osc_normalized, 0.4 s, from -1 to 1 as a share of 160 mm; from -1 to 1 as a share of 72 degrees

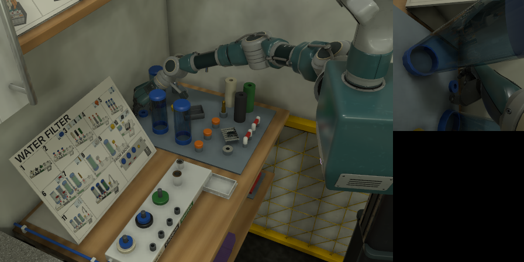R 645 -505 30, 29 -28 -91, 76 65 4, 32, tips 15 13 125, 15 78 125, 6 43 74, -10 40 66, -21 39 60. Base. Camera 282 708 962, 10 -76 -64, -99 -12 -2

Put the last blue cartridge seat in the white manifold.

[0.006, -0.010, -0.037, 0.000, 0.000, 0.000, 0.45, -0.001, 0.009, 0.000, 0.002, -0.006, 0.000, 0.006, -0.001, 0.004, 0.000, 0.007, 0.000, 0.005, 0.000, 0.000, 0.000, 0.000, 0.000]
